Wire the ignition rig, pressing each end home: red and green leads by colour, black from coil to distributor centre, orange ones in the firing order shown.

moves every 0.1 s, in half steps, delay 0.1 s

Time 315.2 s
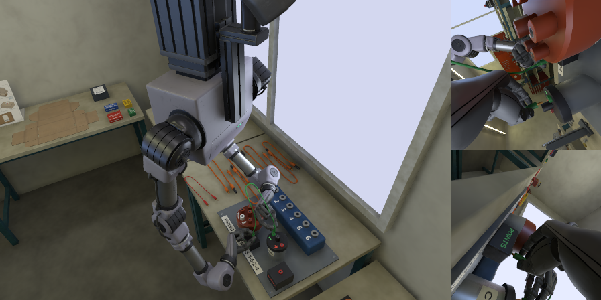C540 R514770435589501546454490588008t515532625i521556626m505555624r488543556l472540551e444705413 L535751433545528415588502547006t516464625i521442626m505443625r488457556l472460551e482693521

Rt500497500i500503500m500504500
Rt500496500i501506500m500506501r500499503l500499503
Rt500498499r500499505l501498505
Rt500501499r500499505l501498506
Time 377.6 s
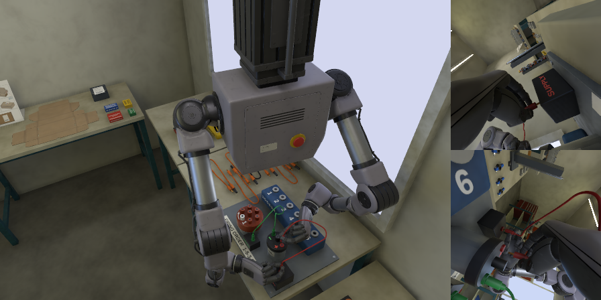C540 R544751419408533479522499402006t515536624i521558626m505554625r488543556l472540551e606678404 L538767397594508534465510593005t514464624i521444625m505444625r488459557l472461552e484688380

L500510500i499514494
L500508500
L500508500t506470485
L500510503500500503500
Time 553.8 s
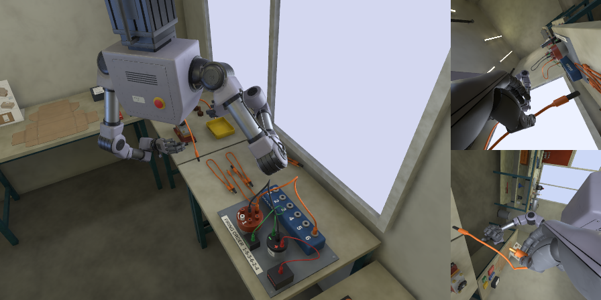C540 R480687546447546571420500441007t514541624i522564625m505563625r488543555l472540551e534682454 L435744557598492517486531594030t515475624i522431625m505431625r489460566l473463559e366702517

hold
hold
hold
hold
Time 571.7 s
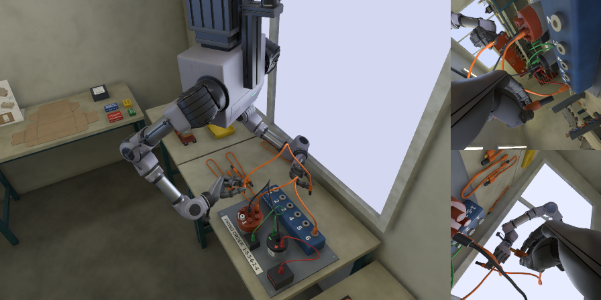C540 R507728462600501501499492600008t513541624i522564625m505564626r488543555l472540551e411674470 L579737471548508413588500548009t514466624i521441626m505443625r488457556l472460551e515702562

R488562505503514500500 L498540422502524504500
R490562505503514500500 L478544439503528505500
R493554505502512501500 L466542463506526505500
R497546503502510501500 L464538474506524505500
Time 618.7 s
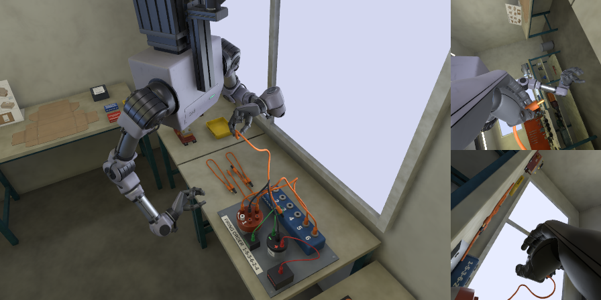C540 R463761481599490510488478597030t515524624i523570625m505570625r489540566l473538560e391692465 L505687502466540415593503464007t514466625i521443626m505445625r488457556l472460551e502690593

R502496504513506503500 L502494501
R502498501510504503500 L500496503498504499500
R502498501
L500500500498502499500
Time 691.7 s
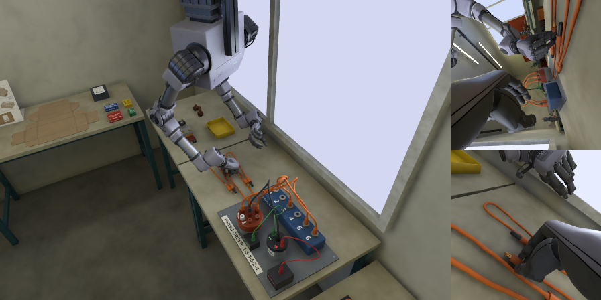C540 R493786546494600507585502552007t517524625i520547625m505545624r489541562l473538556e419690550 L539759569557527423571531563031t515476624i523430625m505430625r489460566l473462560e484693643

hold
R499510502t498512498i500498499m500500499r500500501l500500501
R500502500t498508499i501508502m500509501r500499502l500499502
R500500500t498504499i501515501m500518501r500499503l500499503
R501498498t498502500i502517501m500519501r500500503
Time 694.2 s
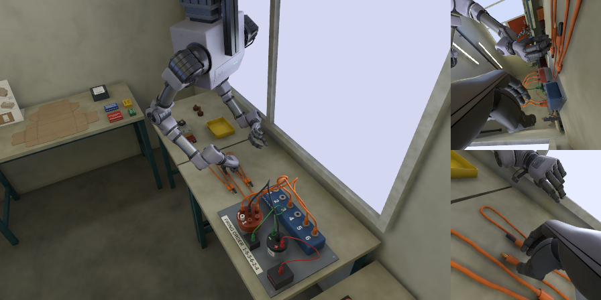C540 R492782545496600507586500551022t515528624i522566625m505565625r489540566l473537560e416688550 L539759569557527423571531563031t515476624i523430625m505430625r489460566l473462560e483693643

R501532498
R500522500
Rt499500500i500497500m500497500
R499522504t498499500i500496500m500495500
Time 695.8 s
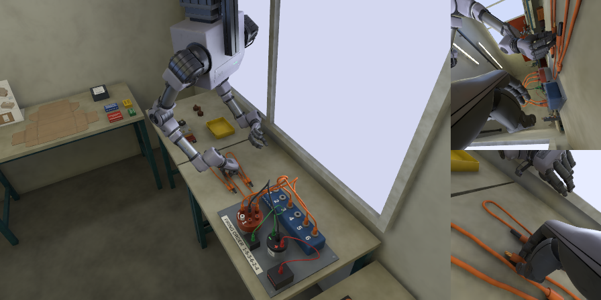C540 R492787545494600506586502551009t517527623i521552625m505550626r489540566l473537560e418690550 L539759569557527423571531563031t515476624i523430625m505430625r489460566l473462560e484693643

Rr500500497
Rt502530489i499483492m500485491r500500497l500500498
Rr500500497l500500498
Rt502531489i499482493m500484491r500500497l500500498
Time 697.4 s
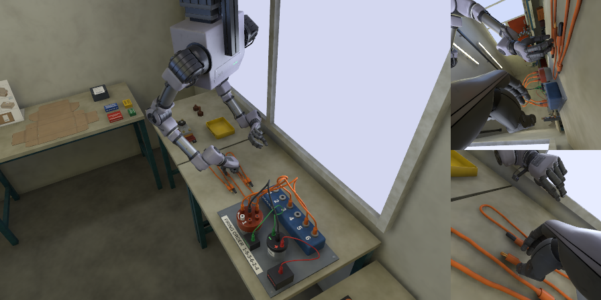C540 R493781543497600507586499551025t515527624i522568625m505567625r489540566l473538559e416689549 L539759569557527423571531563031t515476624i523430625m505430625r489460566l473462560e483693643

R519472484501498496500
R512482489
hold
hold
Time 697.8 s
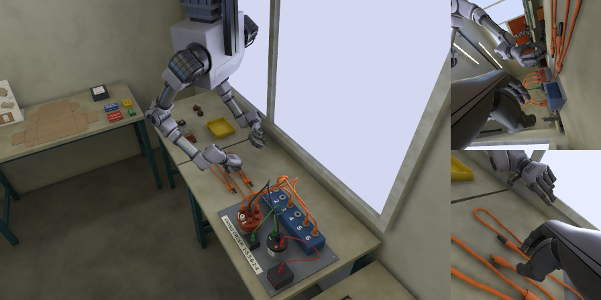C540 R497776541499600507585497552025t515527624i522567625m505566625r489540566l473538559e415689548 L539759569557527423571531563031t515476624i523430625m505430625r489460566l473462560e483693643

hold
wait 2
R489508509494500498500
R479518519490500497500t500505499i500497499m500497499
R468526528486500498500t500500501i500499500m500499500
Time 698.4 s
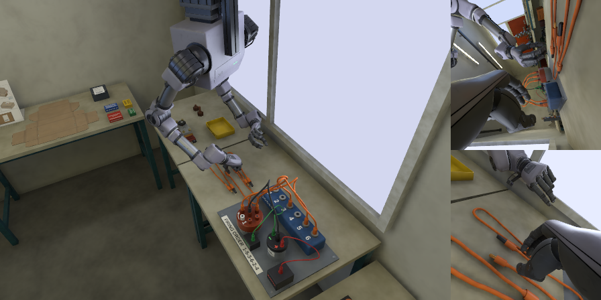C540 R496776541499600506585497552025t515527624i522567625m505566625r489540566l473538559e415689548 L539759569557527423571531563031t515476624i523430625m505430625r489460566l473462560e483693643

R472530523486500498500t500502500i500499500m500499500
R483532517t501508498i500495499m500496499r500500498l500500498
R495532506t500499500i500500501m500501500r500500501l500500501
R501526498t500497501i500501501r500500501l500500501
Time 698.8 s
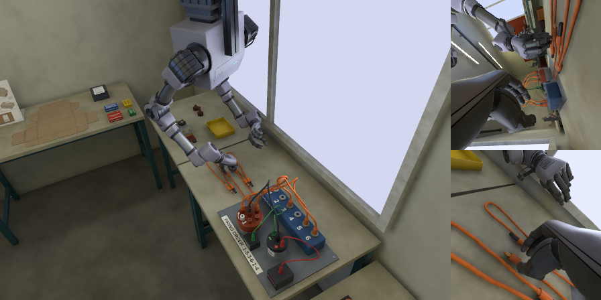C540 R491782545501600498585500552018t515531624i522564625m505564625r489540565l473538559e414685554 L539759569557527423571531563031t515476624i523430625m505430625r489460566l473462560e483693643

R501520498m500502501
R500510500
hold
R499506502t500503500i500495500m500497500
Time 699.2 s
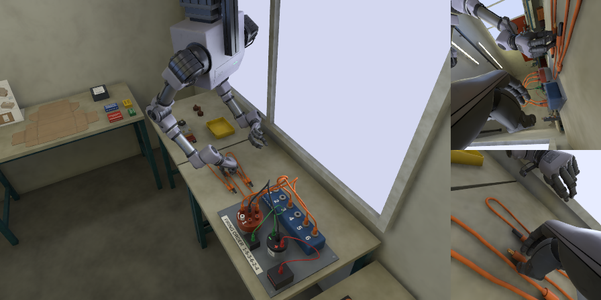C540 R491786545501600498585501552021t515529624i522565626m505565625r489540566l473538560e416687553 L539759569557527423571531563031t515476624i523430625m505430625r489460566l473462560e483693643

Rt500505500i499493500m500495500
Ri499493499m500495500
Rt500505500i499493499m500495500
Rt500501500i499494500m500494500
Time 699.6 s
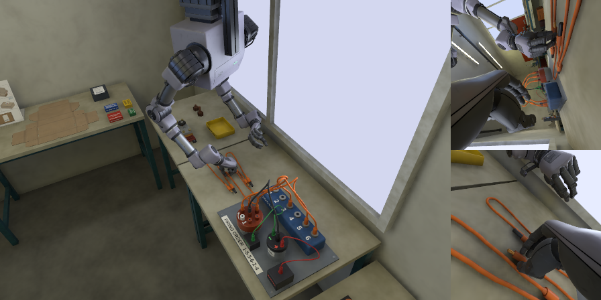C540 R491786545500600498585501552014t515530625i521559626m505561626r489540566l473538560e416686553 L539759569557527423571531563031t515476624i523430625m505430625r489460566l473462560e483693643

Rm500494500
Ri500501500m500494500
R500506500t500501499m500494499
Rm500494499
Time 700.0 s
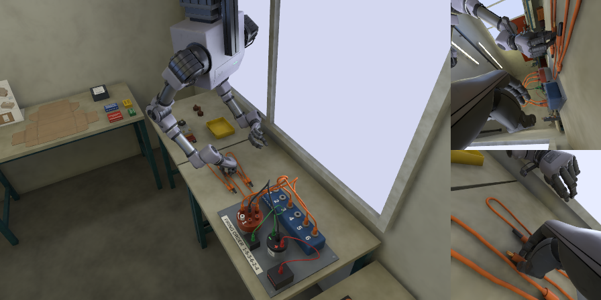C540 R491786545500600498585501552010t515530625i521555626m505554626r489540566l473538560e416686554 L539759569557527423571531563031t515476624i523430625m505430625r489460566l473462560e484693643

Rt501508498i500495498m500498498
Rt501511498i499493498m500498498r500500498l500500498
Rm500498498r500500497
Rl500500497
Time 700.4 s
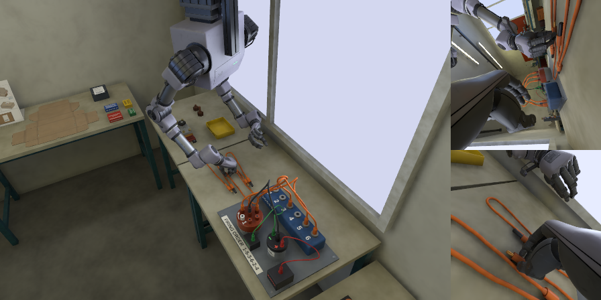C540 R491786545500600498585501552007t515531624i521554625m505551625r489540566l473538559e416687553 L539759569557527423571531563031t515476624i523430625m505430625r489460566l473462560e483693643

Rr500501498
hold
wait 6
R500502500498500499500t501508498i500497499m500499499
R501500498t501503499i500503500m500506500r500499501l500500501
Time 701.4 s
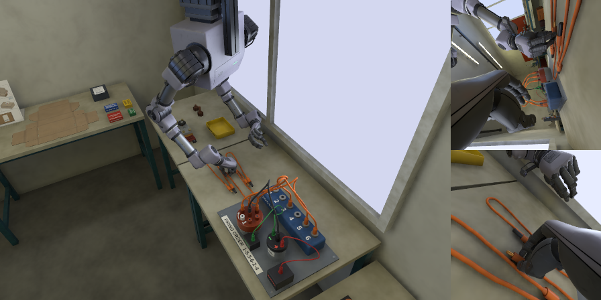C540 R491786545500600498585501552006t515531625i521554625m505551625r489541562l473538556e416687553 L539759569557527423571531563031t515476624i523430625m505430625r489460566l473462560e483693643

Rt500498500i501510500m500512501r500499503l500500503
R501498498t500495500i501511500m500513501r500499503
R505484497503500500500i501509500
R509468492506500500500t500496500m500504500r500500501
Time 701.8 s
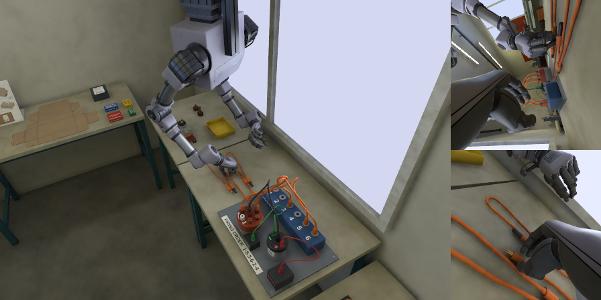C540 R491785545501600497585501552020t515529624i522564625m505564625r489540565l473538559e416686553 L539759569557527423571531563031t515476624i523430625m505430625r489460566l473462560e483693643

R517462486509500502500t500499500i500501500
R523462480511500502500
R524472478511500502500
R517480483511500502500
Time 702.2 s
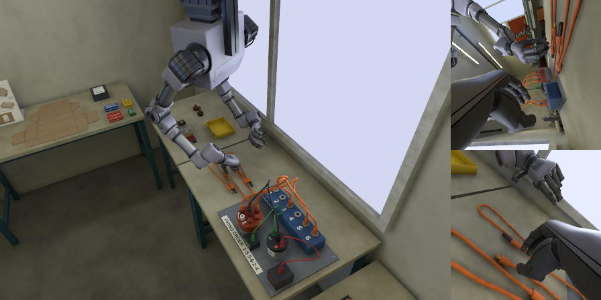C540 R495778542500600504585498552025t515527624i522566625m505566625r489540566l473538559e415687551 L539759569557527423571531563031t515476624i523430625m505430625r489460566l473462560e483693643

R511490491
hold
hold
hold
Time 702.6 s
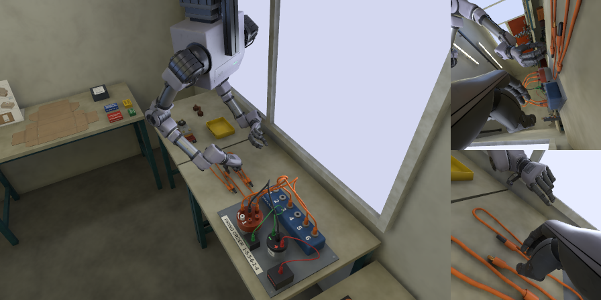C540 R497776541499600507585497552024t515527624i522566625m505566625r489540566l473538559e415689547 L539759569557527423571531563031t515476624i523430625m505430625r489460566l473462560e483693643

hold
R496496499500494494500t500498500i500503500m500503500 L494500498500502503500t500497500i500502500m500503500
R491492498498488487500 L488500495500504506500i500501500m500501500
R484488494496482480500i500502500m500502500 L480498493501506508500t501484496i499507499m500507498r500500498l500500498
R481486492492480475500 L475498489501510508500t500499500i500501500m500502500r500500501l500499500
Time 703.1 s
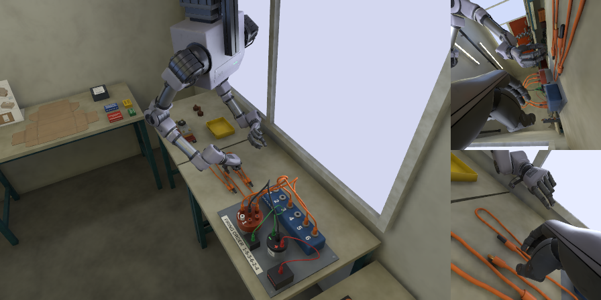C540 R496775540504600507582493557029t515525624i522569625m505569625r489540566l473538559e414688547 L538759569555529422571532562026t515473624i522432625m505432625r489460566l473462559e483692643

R478484489492478472500 L471498488501512508500t500496500i500502500m500503500r500500501l500499500
R477482490492476469500 L472498487499512510500t501488496i500506498m500507498r500499498l500500498
R477482490492476469500 L472498489501512511500t500502500i500499500m500499500r500499500l500501500
R477482490490476468500 L472498489501512511500t500508502i500498501m500497501r500500501
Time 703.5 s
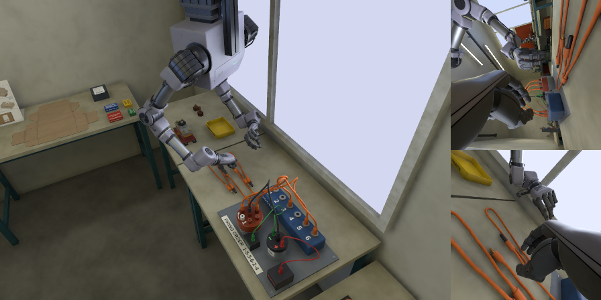C540 R492771538524597504569480570029t515525624i522569625m505569625r489540566l473538559e408685544 L532759566547532418574537557008t516461621i522438624m505439623r489459565l473462558e482692643

R477482490490476468500 L472498489502512510500m500495502l500500502
R475484489490478468500 L471498488502510510500
R474484491490478468500 L471498488502512510500
R474484491489478467500 L471498488501512511500
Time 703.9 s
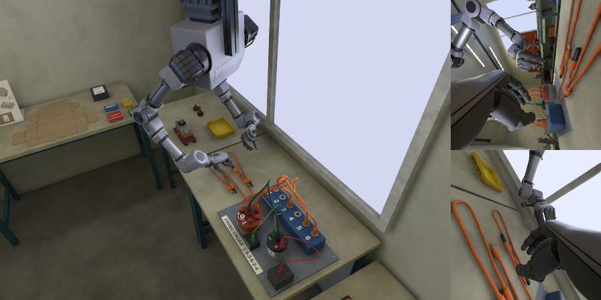C540 R488768536542591503554472580029t515525624i522569625m505569625r489540566l473538559e403682541 L526759564539536415575541552023t515472624i522434625m505434625r489460566l473462560e481692642

R474484491489480467500 L474498488501512511500
R472484489489480467500 L474498488501510511500
R472484489489480467500 L472498489502510510500
R474484488489482467500 L472498489502512510500
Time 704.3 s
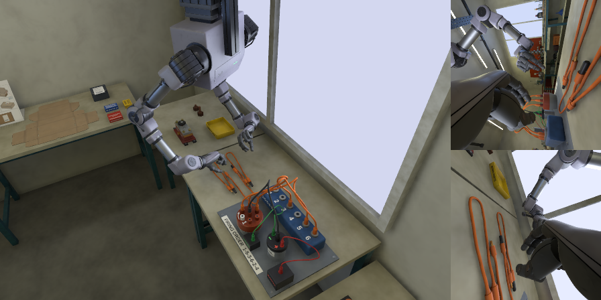C540 R483763534563577505532468589029t515525624i522569625m505569625r489540566l473538559e399679538 L519758561528540413575547546023t515472624i522434625m505434625r489460566l473462560e480692640

R472484489487482466500 L472496489502512510500
R471484488489482464500 L474496488502512510500
R469484487489484464500 L474496488502510510500
R469484487487486466500 L476496488502510510500
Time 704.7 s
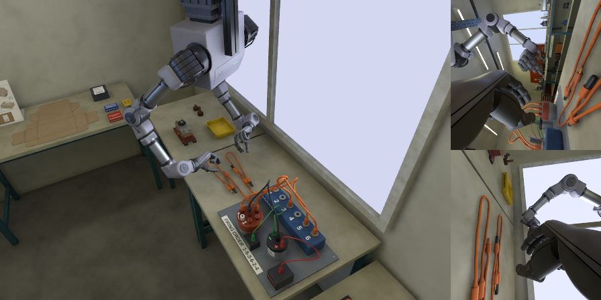C540 R478759532580560509512469594029t515525624i522569625m505569625r489540566l473538559e396678533 L513758559519543412575551541023t515472624i522434625m505434625r489460566l473462560e479692639

R469484490487486466500 L475496489502510510500
R472484489489486467500 L477498490502510510500
R475486489491488471500 L481498492501508508500
R479488490493492478500 L482498493502508507500
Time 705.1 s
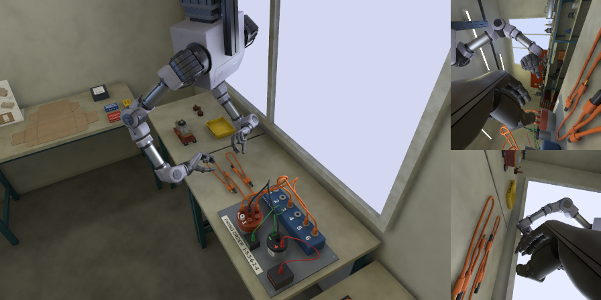C540 R472755529591540513496476597029t515525624i522569625m505569625r489540566l473538559e395677529 L508757556510545411574556537023t515472624i522434625m505434625r489460566l473462560e478692637

R484490494494494482500 L487498494500506506500
R488492495495496488500 L491498495500504503500
R494496498497498492500 L494500498500502503500
L497500500
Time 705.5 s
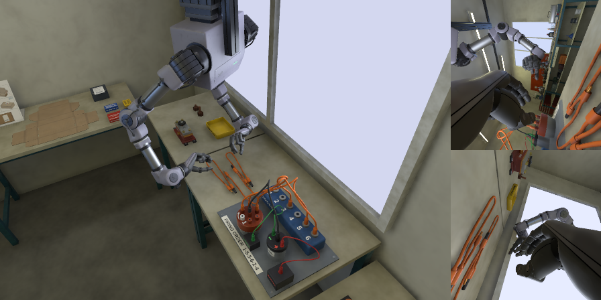C540 R469753528594530516490481598029t515525624i522569625m505569625r489540566l473538559e394677526 L505757555505546411574558534023t515472624i522434625m505434625r489460566l473462560e478693635

hold
hold
hold
B500493500
B501482500
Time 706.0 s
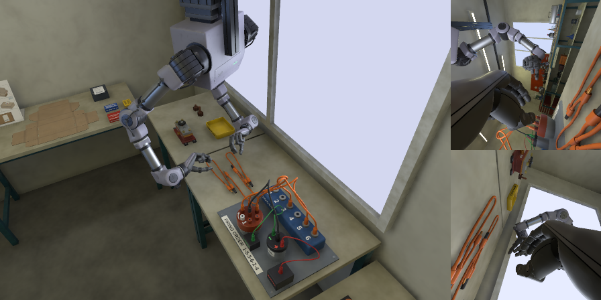C540 R469753528594529516490481598029t515525624i522569625m505569625r489540566l473538559e394677526 L505757555505546411574558534023t515472624i522434625m505434625r489460566l473462560e478693635

B502468500
B503455500
B503444499
L498500496 B503438499
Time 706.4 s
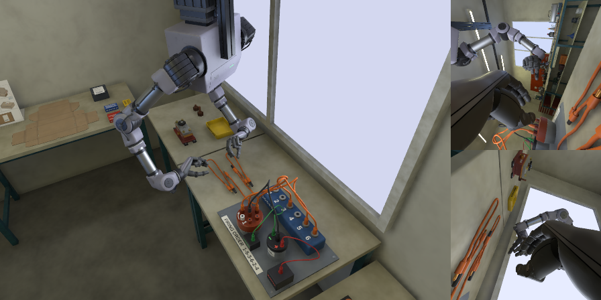C540 R464753519594529516490481598029t515525624i522569625m505569625r489540566l473538559e389677516 L500757546505546411574558534023t515472624i522434625m505434625r489460566l473462560e473693626

B504434500
B504432500
B504434500
B503439499
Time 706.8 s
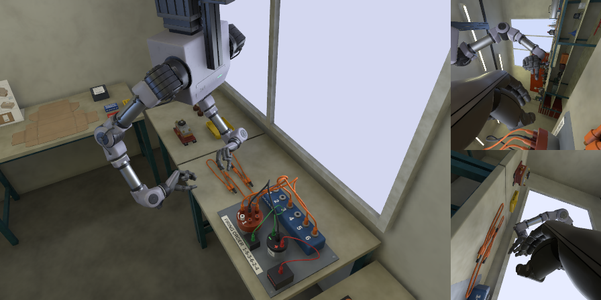C540 R451753496594529515490481598029t515525624i522569625m505569625r489540566l473538559e376677494 L487757523504546411574558534023t515472624i522434625m505434625r489460566l473462560e460693603

B503448499
B502460500
B502471500
B501485500
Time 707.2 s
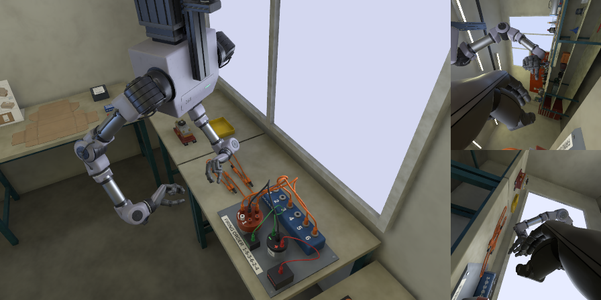C540 R439753476594529515490481598029t515525624i522569625m505569625r489540566l473538559e365677475 L476757503504546411574558534023t515472624i522434625m505434625r489460566l473462560e449693583

hold
hold
hold
hold
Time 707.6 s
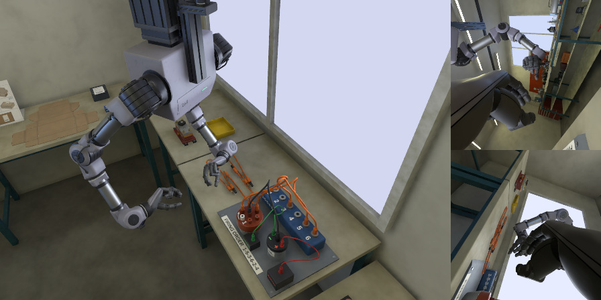C540 R438753473594529515490481598029t515525624i522569625m505569625r489540566l473538559e363677471 L474757500504546411574558534023t515472624i522434625m505434625r489460566l473462560e447693580

hold
L502500501
L509504508507504501500
L520510517516508500500
L532514527523512501500
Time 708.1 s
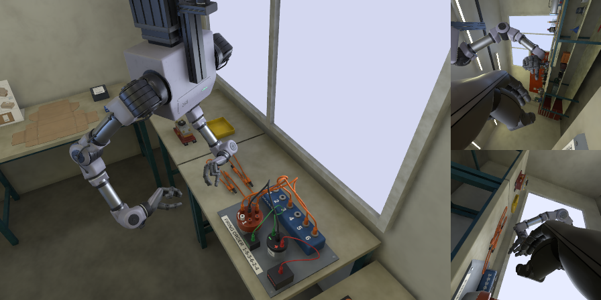C540 R438753473594529515490481598029t515525624i522569625m505569625r489540566l473538559e363677471 L474757501503547412574558534023t515472624i522434625m505434625r489460566l473462560e447693581

L538518533527514499500
L541520538533516499500
L544522541535516499500
L546520542537514500500
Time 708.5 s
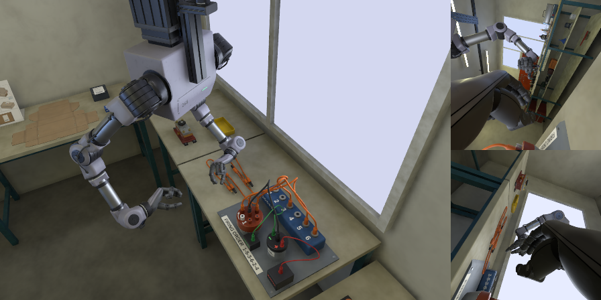C540 R438753473594529515490481598029t515525624i522569625m505569625r489540566l473538559e363677471 L481762507496563422577551537023t515472624i522434625m505434625r489460566l473462560e455694587

L546518542537514500500
L544516543537514500500
L544516543535512499500
L544516543535512499500
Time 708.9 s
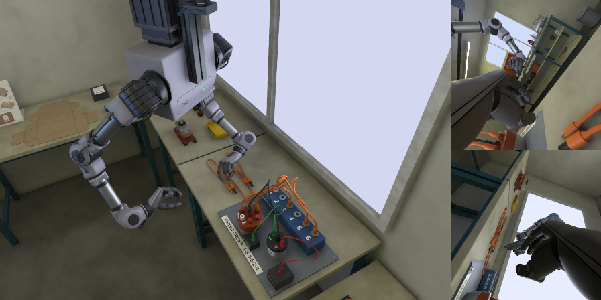C540 R438753473594529515490481598029t515525624i522569625m505569625r489540566l473538559e363677471 L490766517489581442581541541023t515472624i522434625m505434625r489460566l473462560e465696592

L545516546538512499500
L545512546538510499500
L540512545538510499500
L536512544538510499500
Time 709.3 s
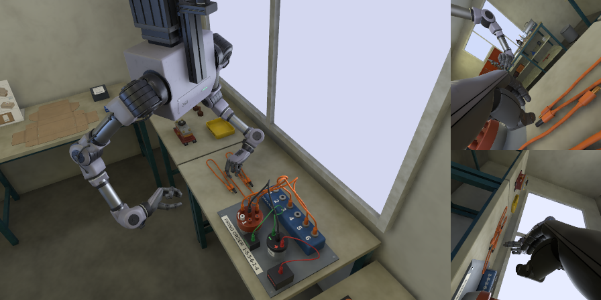C540 R438753473594529515490481598029t515525624i522569625m505569625r489540566l473538559e363677471 L499770527486593465585529544023t515472624i522434625m505434625r489460566l473462560e475697595

L534512543538508499500
L524512536538506499500
L515514531538506499500
L507514519535506499500
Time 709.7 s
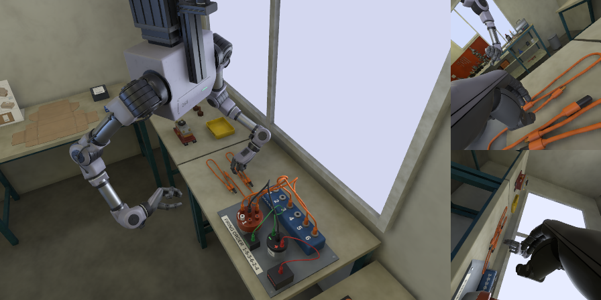C540 R438753473594529515490481598029t515525624i522569625m505569625r489540566l473538559e363677471 L505772536485598489587518545023t515472624i522434625m505434625r489460566l473462560e482698595

L500516516535506499500
L496514507530504499500
L495514506525502498500
L496510505520502498500
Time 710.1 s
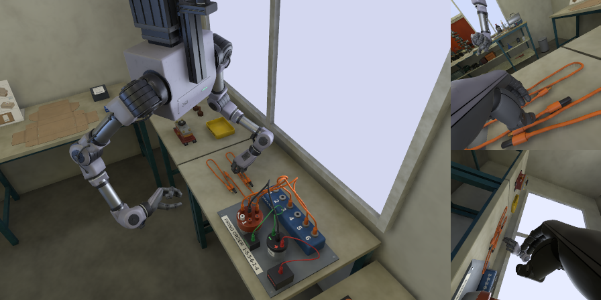C540 R438753473594529515490481598029t515525624i522569625m505569625r489540566l473538559e363677471 L506775541486598514589506544023t515472624i522434625m505434625r489460566l473462560e484700589

L497506503514502499500
L498502499508500499500
hold
L500500500
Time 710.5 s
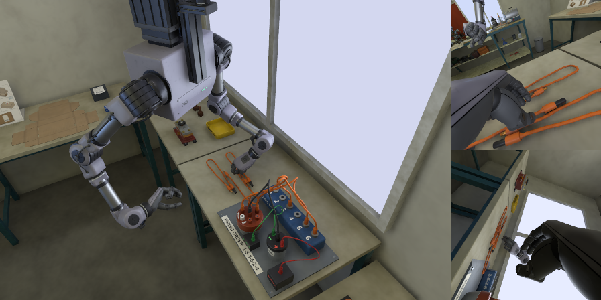C540 R438753473594529515490481598029t515525624i522569625m505569625r489540566l473538559e363677471 L506777542487595527590499544023t515472624i522434625m505434625r489460566l473462560e483702586

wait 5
L499500502
hold
hold
hold
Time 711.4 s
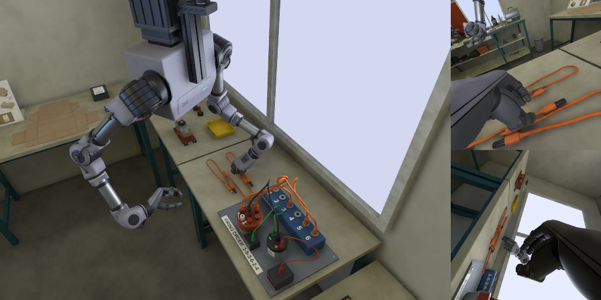C540 R438753473594529515490481598029t515525624i522569625m505569625r489540566l473538559e363677471 L505777542488595527590499544023t515472624i522434625m505434625r489460566l473462560e483702586

L491504516494502498500
L484508531488502495500
L476512543487502494500
L479516540487502494500
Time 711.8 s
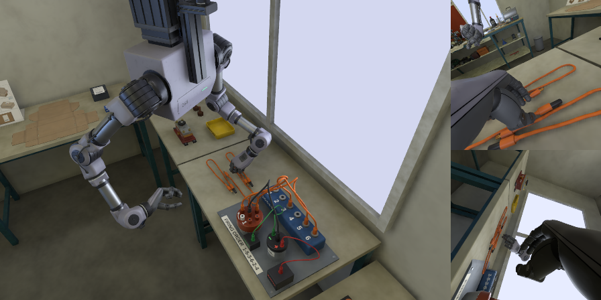C540 R438753473594529515490481598029t515525624i522569625m505569625r489540566l473538559e363677471 L504778545489596524590499543023t515472624i522434625m505434625r489460566l473462560e481700590

L486524525490502497500
L495530512
L500526500
L498518499
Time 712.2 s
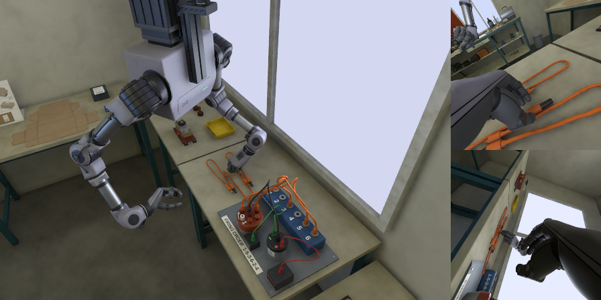C540 R438753473594529515490481598029t515525624i522569625m505569625r489540566l473538559e363677471 L501783551492598517591500542023t515472624i522434625m505434625r489460566l473462560e479697595

L503508503
L510502503
L513500506
L512500505
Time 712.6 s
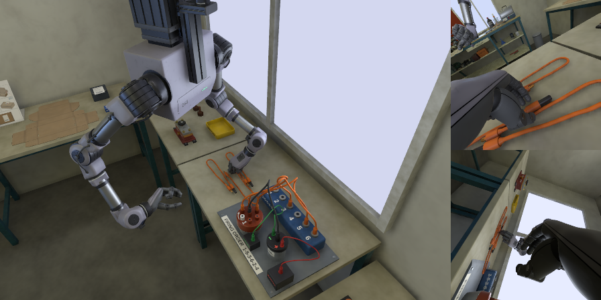C540 R438753473594529515490481598029t515525624i522569625m505569625r489540566l473538559e363677471 L502785551492598517591500542023t515472624i522434625m505434625r489460566l473462560e480698594

L509500505
hold
L498502499
L493502496
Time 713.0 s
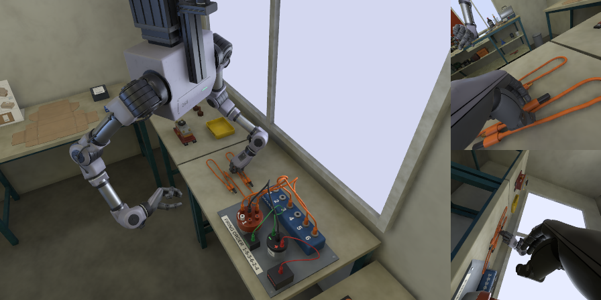C540 R438753473594529515490481598029t515525624i522569625m505569625r489540566l473538559e363677471 L504785552492598517591500542024t515472624i522434625m505433625r489460566l473462560e482698595

L487502494
L487502494
L487506494
L488508495
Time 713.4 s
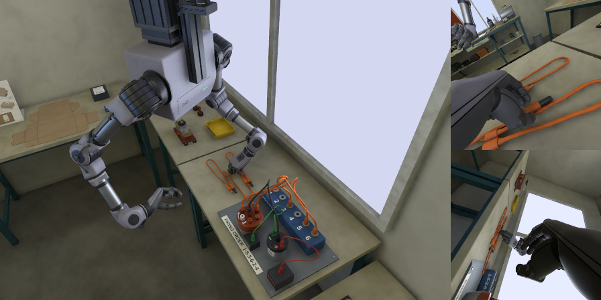C540 R438753473594529515490481598029t515525624i522569625m505569625r489540566l473538559e363677471 L502785551492598517591500542023t515472624i522434625m505434625r489460566l473462560e480698594

L490508497
L494508498
Lt499499500
Lt499498500i500501500m500502500
Li500504500m500505500
